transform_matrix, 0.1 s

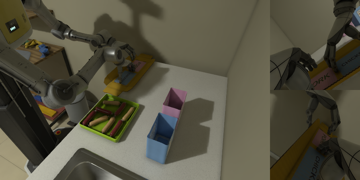R 572 103 9, 4 -2 -100, 53 85 1, 104, tips 8 -20 127, 24 123 128, 5 122 127, -11 123 126. L 597 237 51, 42 -26 -87, -75 45 -49, 66, tips 12 -9 134, 25 -91 135, 7 -91 135, -11 -92 131. Base. Camera 575 -757 607, 5 77 -64, 100 -8 -1
right matrix: -0.846 0.532 0.044 0.572 0.531 0.847 -0.021 0.103 -0.048 0.005 -0.999 0.009; gripper: 0.104; thumb: 0.008 -0.020 0.127; index: 0.024 0.123 0.128; middle: 0.005 0.122 0.127; ring: -0.011 0.123 0.126
left matrix: -0.517 -0.748 0.417 0.597 -0.856 0.449 -0.256 0.237 0.004 -0.489 -0.872 0.051; gripper: 0.066; thumb: 0.012 -0.009 0.134; index: 0.025 -0.091 0.135; middle: 0.007 -0.091 0.135; ring: -0.011 -0.092 0.131
base: 0.000 0.000 0.000

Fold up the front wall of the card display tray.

right matrix: -0.847 0.531 0.019 0.570 0.530 0.847 -0.041 0.100 -0.038 -0.025 -0.999 -0.012; thumb: 0.008 0.004 0.133; index: 0.024 0.111 0.133; middle: 0.006 0.119 0.129
left matrix: -0.524 -0.781 0.340 0.616 -0.852 0.478 -0.215 0.227 0.006 -0.402 -0.916 0.056; gripper: 0.052; thumb: 0.015 -0.024 0.134
